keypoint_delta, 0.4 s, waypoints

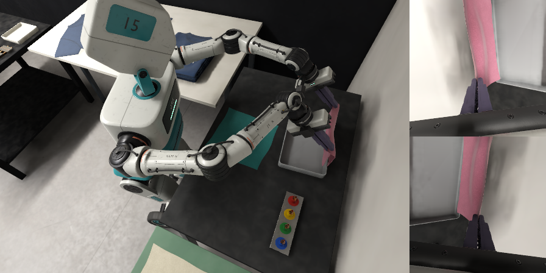R 375 784 454, 65 73 -23, 69 -69 -24, 3. L 442 784 645, 65 72 -23, -68 69 24, 3. Base. Camera 945, -7 83 55, 100 8 0

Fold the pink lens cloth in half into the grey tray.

R532507495510490497514481496 L531506496511492496514483495 B500500500
